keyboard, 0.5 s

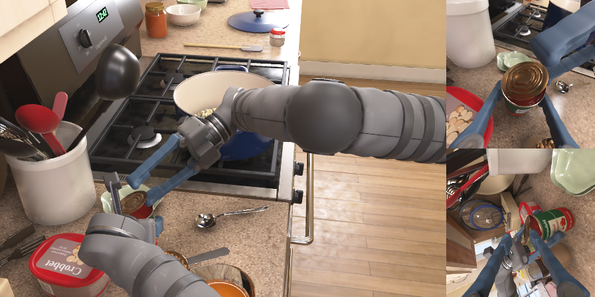R -152 552 668, -75 39 -53, 32 92 22, 42. L -174 641 661, -5 62 79, 100 0 7, 73. Camera 708, 0 57 82, 100 0 0

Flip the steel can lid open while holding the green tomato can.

R> a51 r27 L> x3
